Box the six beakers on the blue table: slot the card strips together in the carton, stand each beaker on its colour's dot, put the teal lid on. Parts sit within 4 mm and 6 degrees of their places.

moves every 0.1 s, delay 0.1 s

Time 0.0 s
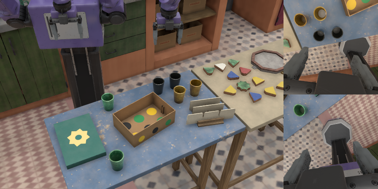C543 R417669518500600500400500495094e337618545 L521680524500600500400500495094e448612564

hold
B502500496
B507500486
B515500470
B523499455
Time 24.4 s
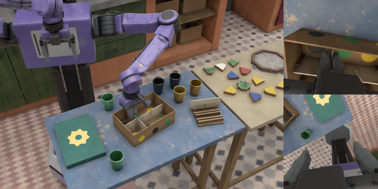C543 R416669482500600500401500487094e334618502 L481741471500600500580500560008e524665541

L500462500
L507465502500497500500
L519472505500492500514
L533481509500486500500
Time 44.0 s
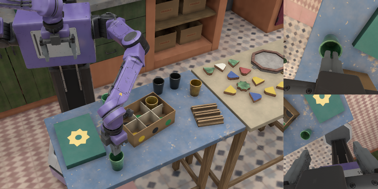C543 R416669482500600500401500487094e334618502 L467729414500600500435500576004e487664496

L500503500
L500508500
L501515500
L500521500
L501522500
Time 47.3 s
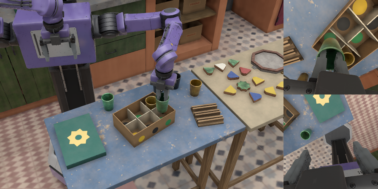C543 R416669482500600500401500487094e334618502 L514715472500600500407500536020e527668554

hold
L501500502500500500500
hold
hold
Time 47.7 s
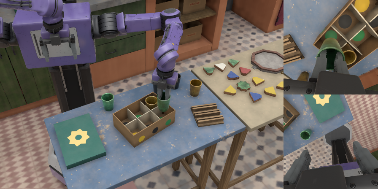C543 R416669482500600500401500487094e334618502 L515715473500600500407500536020e527670556

hold
L499502500
L500508500
L500521501
L500534501
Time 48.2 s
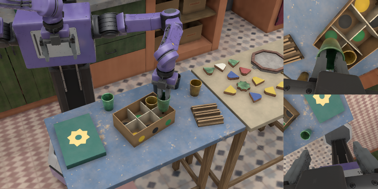C543 R416669482500600500401500487094e334618502 L515716473500600500407500536020e527670556

L500543501
L500546500
L500540500
L499530501
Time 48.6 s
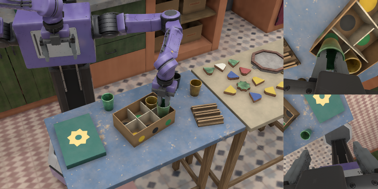C543 R416669482500600500401500487094e334618502 L515728473500600500407500535020e527673556

L499521501
L499514501
L500509500
hold
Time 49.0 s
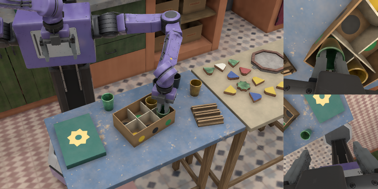C543 R416669482500600500401500487094e334618502 L515736473500600500407500536020e527674556

L500506500500500500493
hold
L500504500
hold
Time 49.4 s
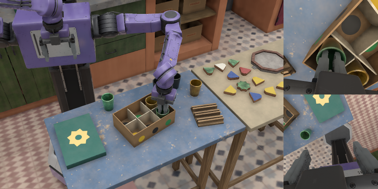C543 R415669482500600500401500487094e334618502 L515738473500600500407500536013e527674556

L499496501
L499486500
L500475500
L500467499
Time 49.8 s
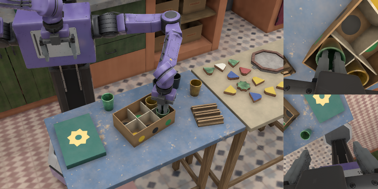C543 R415669482500600500401500487094e334618502 L515737473500600500407500536013e527674556

L500467500
L500476500
L500486500
hold
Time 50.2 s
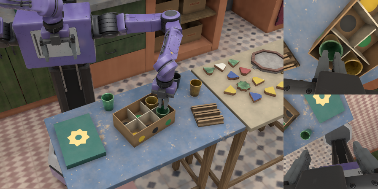C543 R415669482500600500401500487094e334618502 L515727473500600499407500536013e527673557

hold
hold
hold
B500500501
B500500508
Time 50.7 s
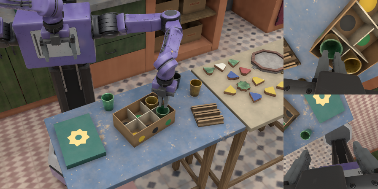C543 R416669482500600500401500487094e334618502 L515726473500600500407500536013e527672557

B499500521
R501500500 L500500501 B499500538
L501500503 B498500553
L502500503 B498500565
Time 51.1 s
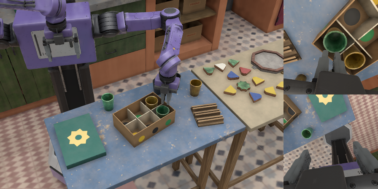C543 R420669483500600500402500481094e337618500 L520726480500600500405500531013e527672564

B497500572
B497500575
R500500501 L500500501500499500500 B497500575
B498500572
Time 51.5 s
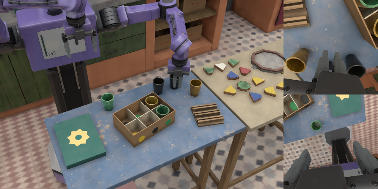C543 R436669492500600500407500463094e352618491 L535726509500600500401500511013e525673592

B498500565
B498500553
R499500499 L499499499 B498500540
L498499498 B499500524
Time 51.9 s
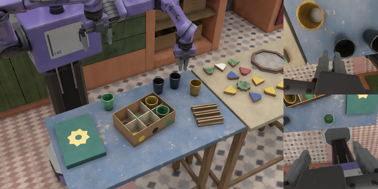C543 R450669503500600500416500446094e367618486 L543726538500600500400500492013e518673618

B500500510
R498500497 L499500497501501500500
L500500497
hold
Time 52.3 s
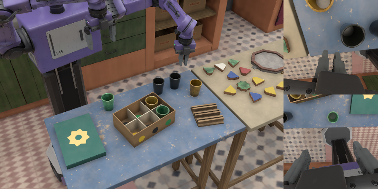C543 R452669505500600500418500442094e371618485 L544726544500600500401500487013e516673624

hold
hold
hold
R500500500
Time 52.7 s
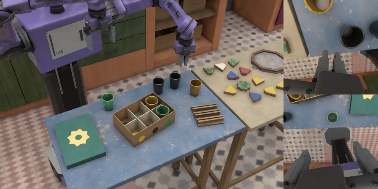C543 R452669505500600500418500442094e370618485 L544726544500600500401500488013e516672623

hold
hold
R498512501500500500460 L505501491500500500494
R495526501500500500460 L511502481
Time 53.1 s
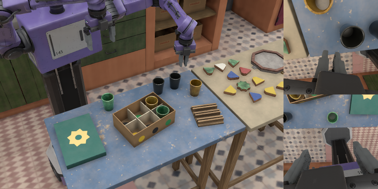C543 R452669505500600500418500442094e370618485 L544726544500600500401500488013e516672623

R492546500500500500460 L519503467
R490559499500500500460 L525505456
R488568500500500500462e500514480 L528505451499500500500
R487572502e503515481 L528505450
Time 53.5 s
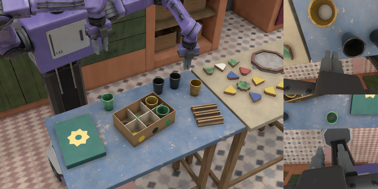C543 R450680505500600500418500442016e370620481 L549727536500600501401500488005e519665613

R487574503e506516483 L523504458
R487574503e510518483 L517503467
R487573503e513518485 L511502479
R487569503e515518487 L507501488
